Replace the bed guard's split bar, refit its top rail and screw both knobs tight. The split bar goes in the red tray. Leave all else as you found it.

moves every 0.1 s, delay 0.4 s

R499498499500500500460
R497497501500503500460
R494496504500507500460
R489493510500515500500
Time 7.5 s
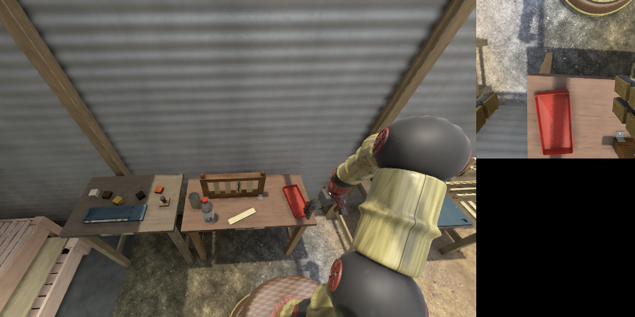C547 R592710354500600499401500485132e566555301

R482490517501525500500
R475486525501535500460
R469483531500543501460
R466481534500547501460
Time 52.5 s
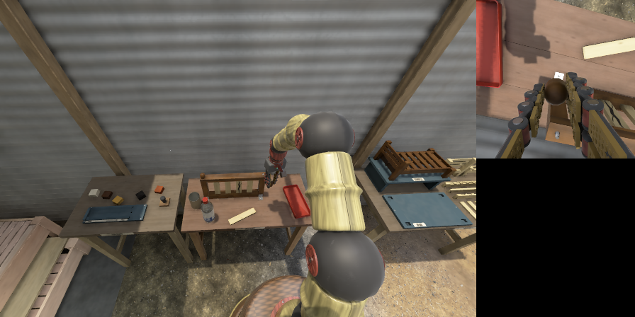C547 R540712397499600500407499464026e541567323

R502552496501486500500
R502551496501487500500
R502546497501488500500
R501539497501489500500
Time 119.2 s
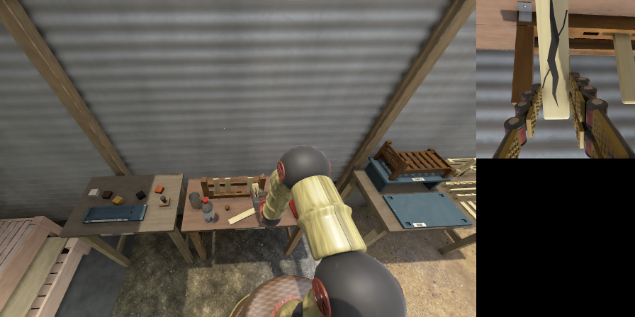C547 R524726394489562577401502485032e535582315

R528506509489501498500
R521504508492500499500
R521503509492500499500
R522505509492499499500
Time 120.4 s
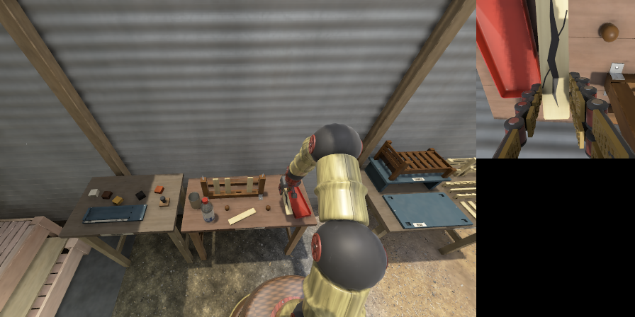C547 R564736403503597526401506488032e554580330

R531523520490497501500
R519524511494498501500
R508522504498499500500
R501516500
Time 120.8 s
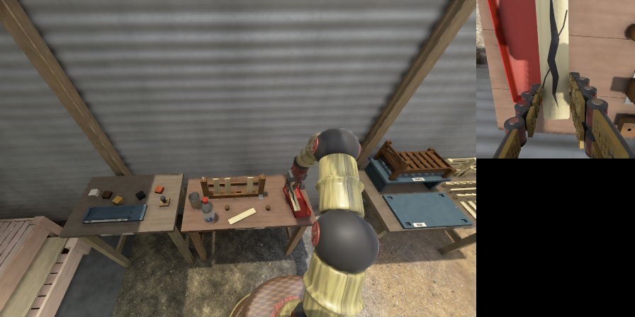C547 R576741411502599511401504484032e561591339

R499508500
R499503499
hold
hold
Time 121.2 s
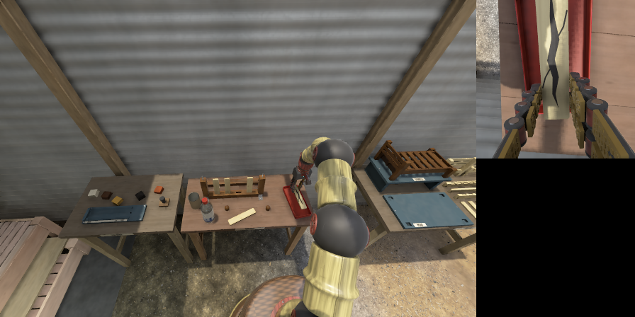C547 R585751416499600499402499481032e567607345

hold
hold
hold
R498497499
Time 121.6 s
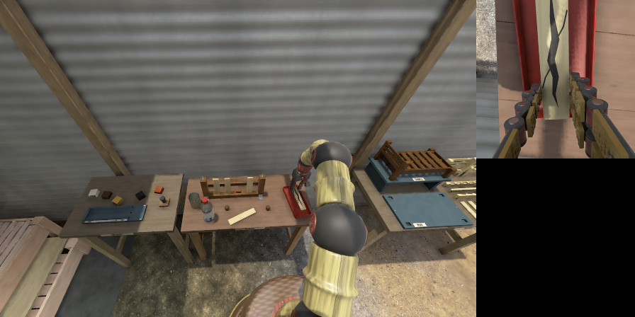C547 R585755417500600500402500480032e567609346

hold
R498497499
Re503497514
Re503497514
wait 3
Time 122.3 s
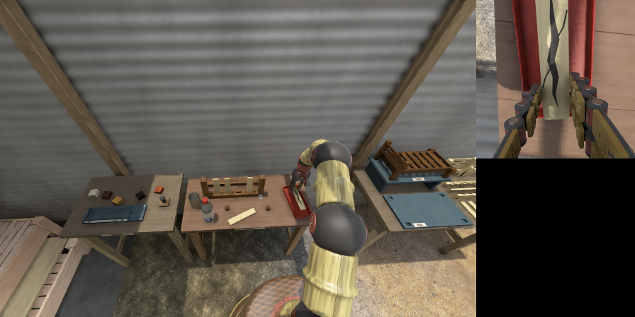C547 R585755417500600500402500480032e567609346

R499503498
R499508498
R499515498
R499518499500500500500
R499518498
R500513499
R500509499
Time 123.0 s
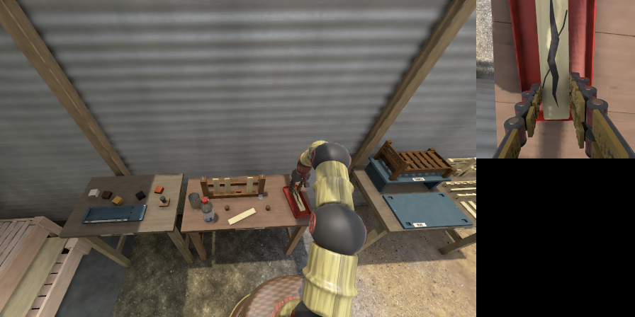C547 R585757417500600500402500480032e567610347

R499506498
R499503498
hold
hold
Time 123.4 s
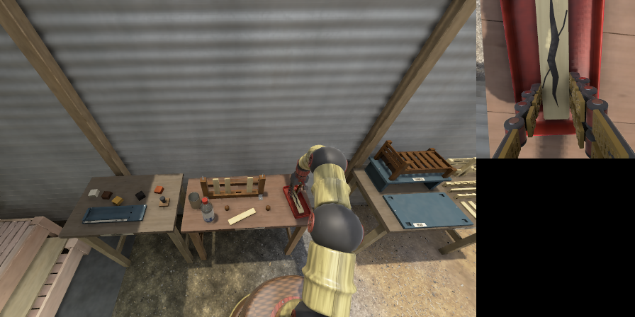C547 R585765417500600500402500480032e567617348

hold
R499499499502500500514
R499498499
hold
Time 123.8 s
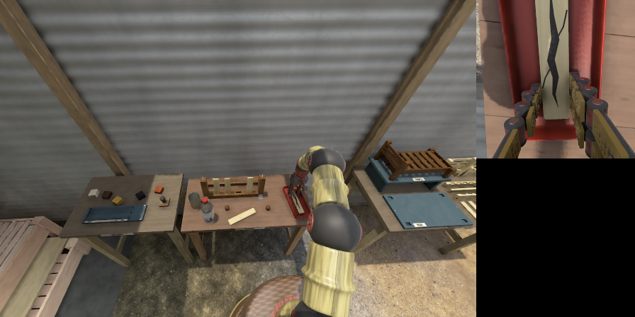C547 R585766417500600498402500480032e567619349

hold
hold
hold
hold
hold
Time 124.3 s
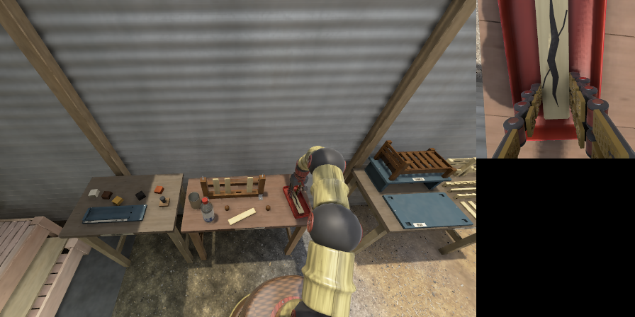C547 R585766417500600499402500480035e567619349

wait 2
R499492499500502500500
R499485499500505500500
R499473499500509500500
R498466498500513500500
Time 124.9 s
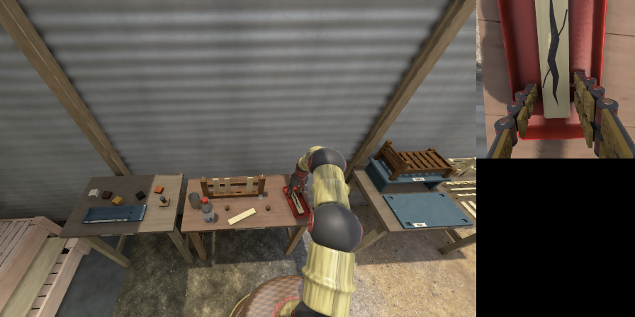C547 R585766417500600500402500480047e567618349

R491465496500515500500
R481473491500517501500
R468484486500518501500
R458493482500520500506
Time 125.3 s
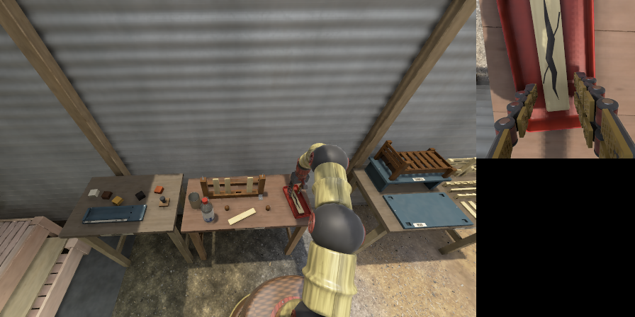C547 R585759416500600500401500489047e567614347

R450498478499521500500
R447499477499521500500
R447498477500521501500
R447499476500521501500
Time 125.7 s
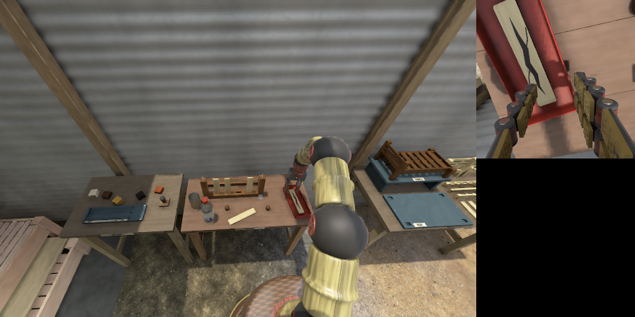C547 R578750414500600501401499511047e562603344

R447499476500522501500
R446499476499522501500
R447499476499522501500
R448499477500521501500
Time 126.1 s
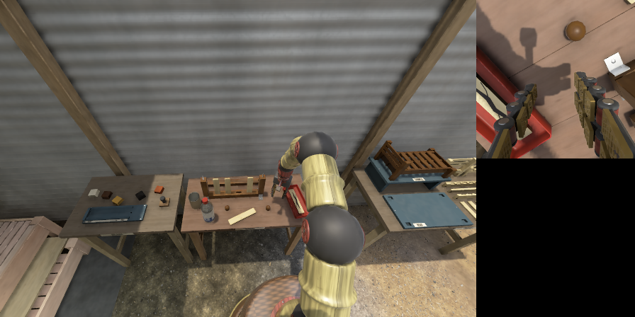C547 R554750403500600500410500544050e551596342

R452499479500519501500
R458500480500518501500
R467502485500515501500
R477506489499512501500
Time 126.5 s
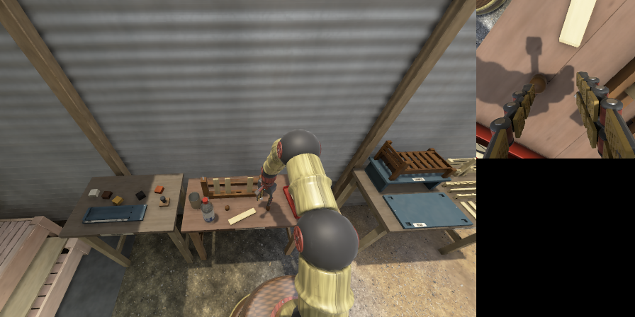C547 R532750394501600500429500570053e537592339

R489507495499508501500
R497508497500505501500
R501504498500503501500
R501500499
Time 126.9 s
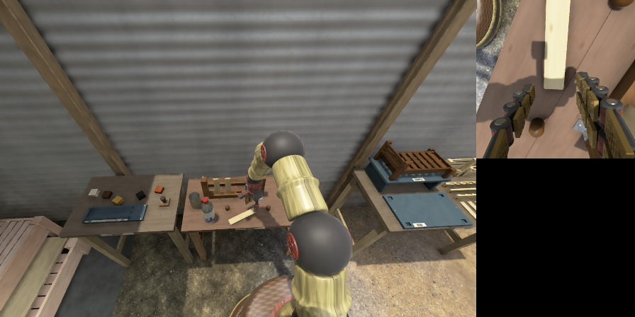C547 R516751387501600500447500585053e526590336

hold
hold
hold
hold
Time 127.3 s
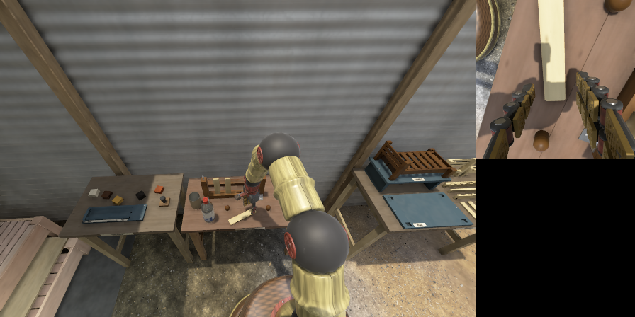C547 R514755386500600499453500589053e524593337

R502499499
R503499499
hold
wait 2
R500502499
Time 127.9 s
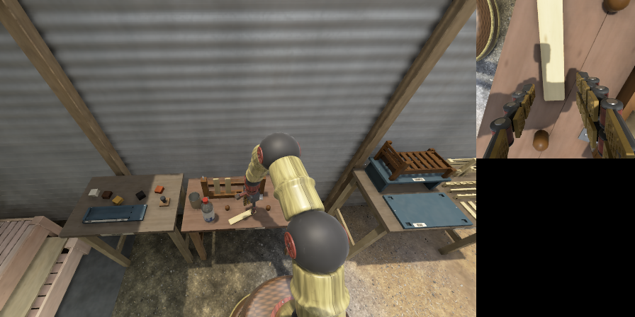C547 R514755386500600500453500588053e524593337

R500507499
R500515497
R500521497
R500521496
R500517498501500500470
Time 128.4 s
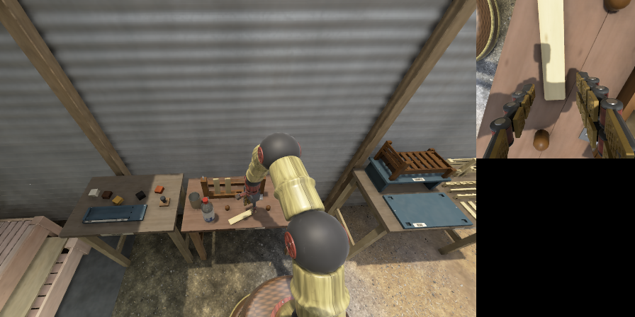C547 R514755386500600500453500588053e524593337

R500511498
R501507499
hold
R501500499
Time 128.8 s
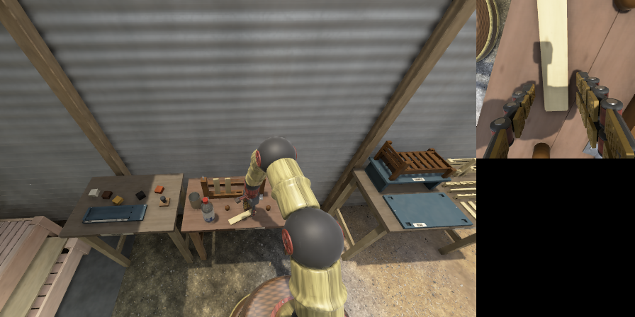C547 R514763385500600499453501588053e523600340

hold
hold
hold
R501493500
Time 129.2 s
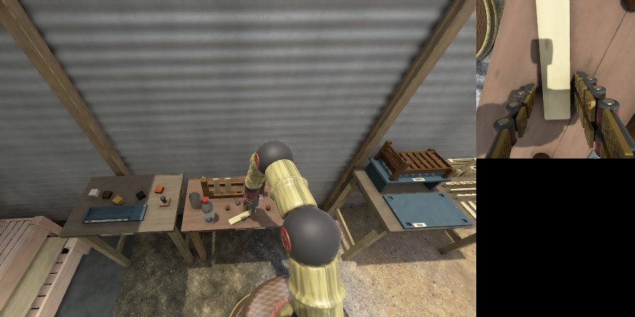C547 R514767385500600500453500588045e523603341

R501486500
R500474500501499500500
R500465499501497500500
R499461499503492501500
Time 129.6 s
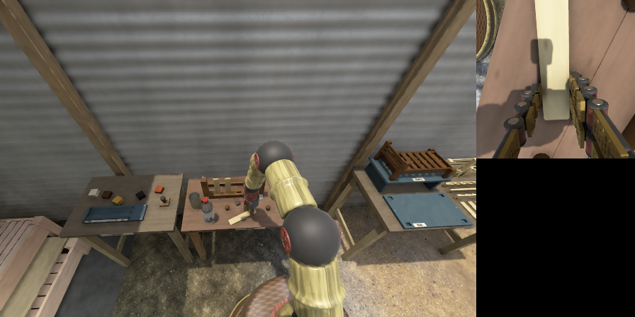C547 R514767385500600500453500588033e523603341

R497462499506486501500
R496466499510479501500
R494470499513473500500
R493475498515471498500
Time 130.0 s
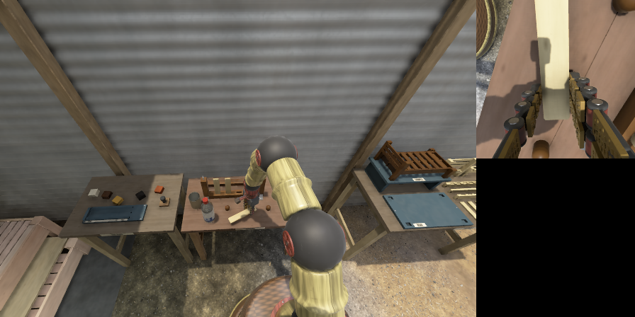C547 R514758385500600501452499588032e523595337

R493477499516471497500
R493479499516471496500
R494479500517471495500e501489484
R492480501519473494500
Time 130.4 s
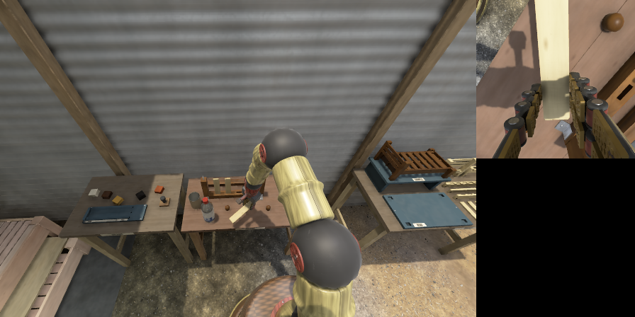C547 R512745385497599514429487569032e524582329

R492481504522476493500
R491483508525479494500
R491484512528482495500
R491487515530485496500
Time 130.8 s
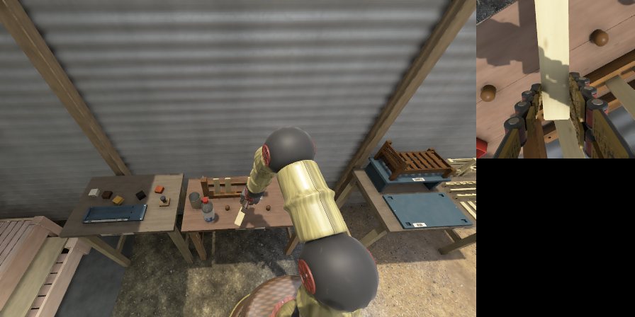C547 R509736385491593535407480530032e525575320

R491489518532489498500
R490490520533493499500
R491491521533496500500
R493494521531501500500
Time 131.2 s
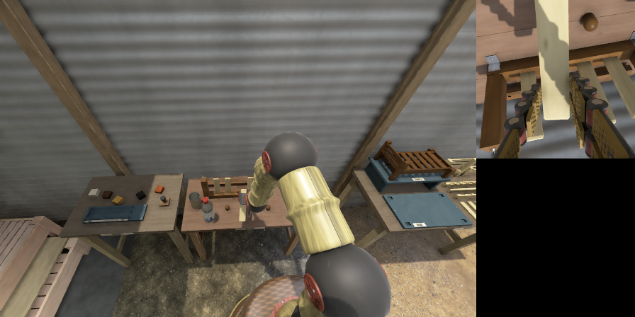C547 R504729389484577562401485493032e524576317

R496498521528506501500
R499501521525511503500
R500503521522513503500
R500505520515510502500
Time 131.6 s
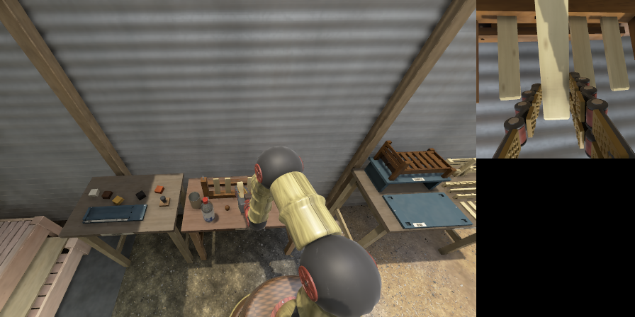C547 R500725397477543587403496476032e521592322

R500506519508506502500
R501504515503503502500
R501503510
R500500505
